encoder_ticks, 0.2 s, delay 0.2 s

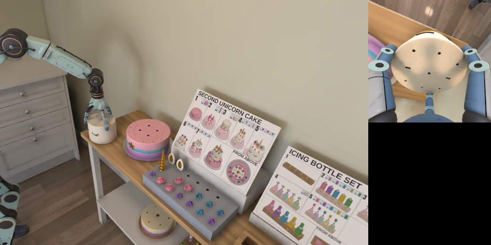R joints 7 50 70 1 55 -112, 618 -76 55, 0 0 -100, -24 97 0, 142, tips 0 -78 147, 65 40 148, -72 41 146. Torso joints 312. Base. Camera 507 -1308 845, 37 75 -54, 92 -39 8
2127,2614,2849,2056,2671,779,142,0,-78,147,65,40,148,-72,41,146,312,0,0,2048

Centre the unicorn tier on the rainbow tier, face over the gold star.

2160,2574,2932,2055,2630,733,126,-2,-75,148,61,36,149,-58,34,151,312,0,0,2048
